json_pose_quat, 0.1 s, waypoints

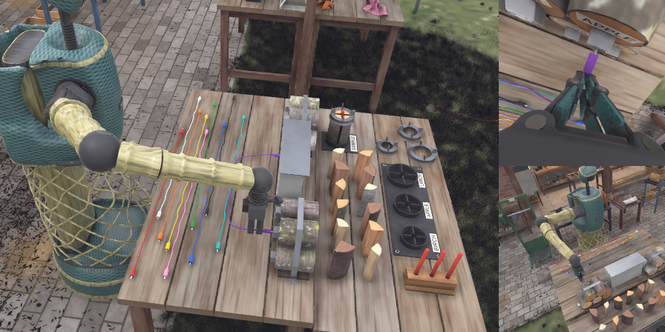R 768 -563 136, -1 1 -100, -3 -100 -1, 5. Base. Camera 710 -1628 1405, 2 74 -68, 100 2 5
{"arm": {"position": [0.768, -0.563, 0.136], "rotation": [0.003, -1.000, 0.016, 0.004], "gripper": 0.005}, "base": [0.000, 0.000, 0.000]}

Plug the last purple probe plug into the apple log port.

{"arm": {"position": [0.776, -0.563, 0.136], "rotation": [0.002, -1.000, 0.016, 0.004], "gripper": 0.000}}
